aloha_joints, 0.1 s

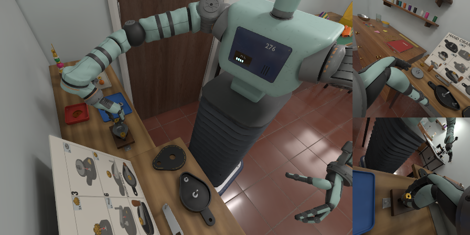R joints 65 51 -61 59 151 -109 -69, 513 -262 61, 0 0 -100, -52 85 0, 10, tips 12 27 104, 20 51 104, 5 49 105. L joints -51 83 19 144 1 -31 173, 340 323 154, 54 -71 -45, -72 -67 19, 81, tips 13 10 103, 18 -89 104, 3 -89 105. Torso joints 274. Base. Camera 682 184 601, -50 -42 -76, -71 70 8
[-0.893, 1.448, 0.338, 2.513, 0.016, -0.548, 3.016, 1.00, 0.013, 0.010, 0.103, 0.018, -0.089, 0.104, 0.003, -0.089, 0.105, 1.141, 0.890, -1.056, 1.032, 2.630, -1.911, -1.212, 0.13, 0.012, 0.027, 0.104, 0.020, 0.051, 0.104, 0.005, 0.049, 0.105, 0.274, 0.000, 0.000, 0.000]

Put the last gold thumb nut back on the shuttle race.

[-0.895, 1.447, 0.340, 2.513, 0.015, -0.547, 3.016, 1.00, 0.013, 0.010, 0.103, 0.018, -0.089, 0.104, 0.003, -0.089, 0.105, 1.052, 1.046, -1.047, 1.278, 2.476, -1.465, -0.988, 0.00, 0.013, 0.041, 0.100, 0.019, 0.045, 0.103, 0.005, 0.044, 0.103, 0.274, 0.000, 0.000, 0.000]
